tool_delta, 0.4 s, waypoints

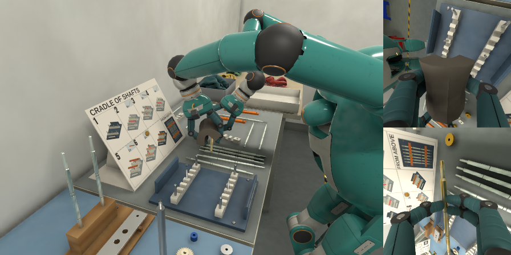R 87 426 889, -61 79 0, 79 61 -8, 3, tips 0 -14 130, 12 6 131, -12 6 131. L 63 372 692, 39 92 -5, -91 40 11, 24, tips 0 22 146, 12 -20 147, -12 -19 147. Base. Camera 554, 0 43 90, 100 -1 0

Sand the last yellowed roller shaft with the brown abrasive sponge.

R500500500500500500497t500518487i500486490m500485490 L432507517500500500496t500498499i500502499m500503499 B500500500
